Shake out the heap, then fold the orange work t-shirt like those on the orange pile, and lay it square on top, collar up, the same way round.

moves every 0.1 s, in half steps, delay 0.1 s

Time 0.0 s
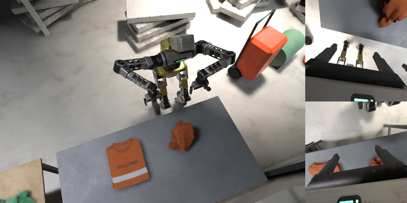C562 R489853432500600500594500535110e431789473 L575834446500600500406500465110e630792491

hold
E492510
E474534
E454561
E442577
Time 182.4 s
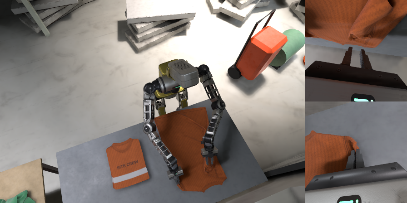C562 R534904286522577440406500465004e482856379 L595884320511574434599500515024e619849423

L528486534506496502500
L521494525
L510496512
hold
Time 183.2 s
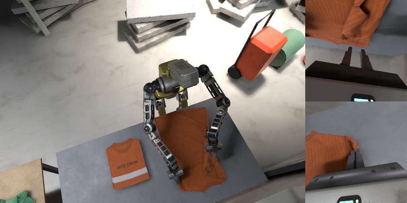C562 R534903286522577440406500465004e481855379 L601881329512578438598500519049e627849427

R508464503499498497500 L525498558514494503500
R513462505 L528500564514494503500
R514466507 L527500565514494503500
R516468508499500497500 L527500565514494503500
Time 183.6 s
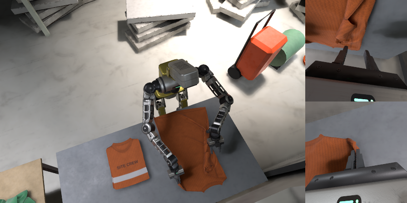C562 R536895287524576439407501464004e480853378 L607880342513583446597500522049e635850434

R519470507 L524502567516494504500
R523472508499498497500 L524504568516494504500
R529472513 L524506568515496506500
R533476514501500498500 L524508567515496506500
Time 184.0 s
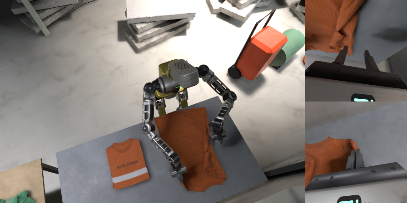C562 R541888289526575439407503464004e480852377 L612880356513589455596500527049e643850442

R539478516 L522508568514496503500
R541480517499500497500 L519510569514496503500
R542482518499498497500 L517510568515496506500
R544490519 L514508567515496506500
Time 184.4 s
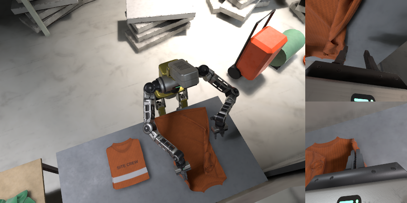C562 R549883292527574439407504464004e484851377 L617882371511593465596500529049e649850451

R544498519499498497500 L511510568516496504500
R544506519 L510508570516496504500
R544512519500498496500 L506508570515496506500
R544518519 L503508572515496506500
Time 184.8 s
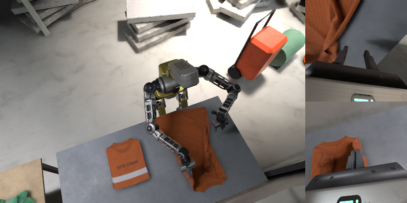C562 R558883296529574439407505463004e488851377 L619884385509596474595500532049e652850458

R544524519501498498500 L502508571515496506500
R542528518499496497500 L497510571517496506500
R537532516 L493512570517496506500
R533542514499498497500 L489512571519498507500
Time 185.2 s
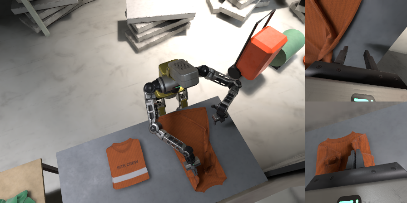C562 R568889300531573439408507461004e496854379 L619886402505599487594500535049e656849469

R530548511499496497500 L488510568519500507500
R521544508 L489508553515500506500
R515532506498498499500 L492508538509500503500
R507518505 L495504519506500502500
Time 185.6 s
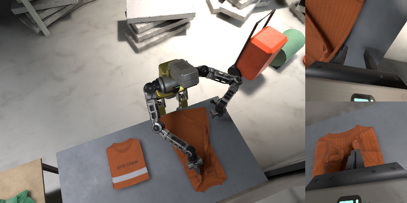C562 R574898302533572439409507459004e500857382 L617888415500600499593500536049e657848475

L498500506
hold
hold
hold
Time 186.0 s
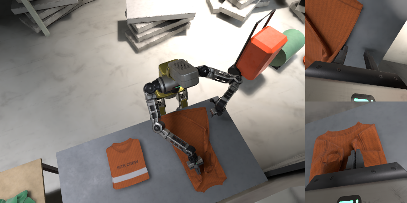C562 R574900303533572439409507459004e500858382 L617888417500600500593500536049e657848475

R506508500
R512516502
R509512503500502500500
hold
